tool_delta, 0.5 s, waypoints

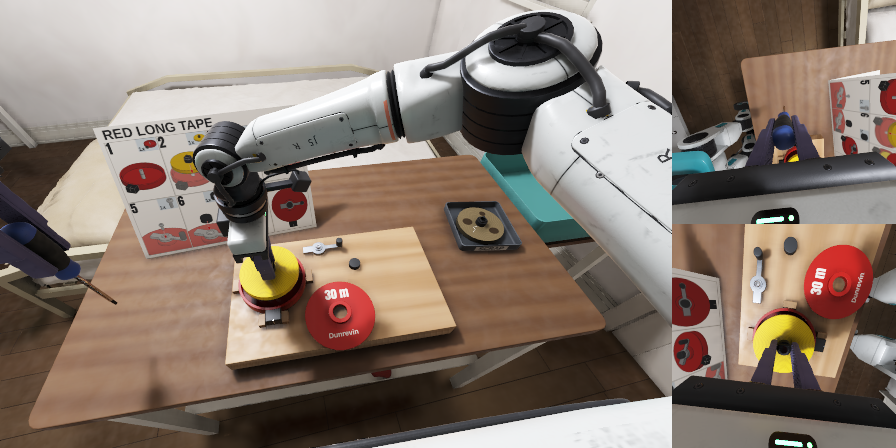R -132 459 279, 0 100 1, 16 1 -99, 25. L -378 303 199, 0 100 0, -19 0 98, 29. Base. Head -8 50. Camera 1348, 0 77 64, 100 0 0

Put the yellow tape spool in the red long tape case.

R500500506500500500475 L500500500500500500492 B500500500
